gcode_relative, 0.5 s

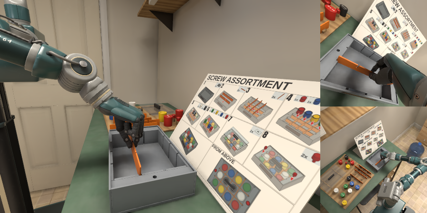R 382 -500 957, 7 -6 -100, 96 -26 8, 0, tips 16 41 124, 17 54 126, 6 45 62, -10 43 56, -22 42 51. Base. Camera 284 -881 1162, 42 88 -25, 91 -42 3

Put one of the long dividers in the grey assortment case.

G91 G1 X0.5 Y0.9 Z-1.3 A-1.6 B0.1 C0.2 S0.0
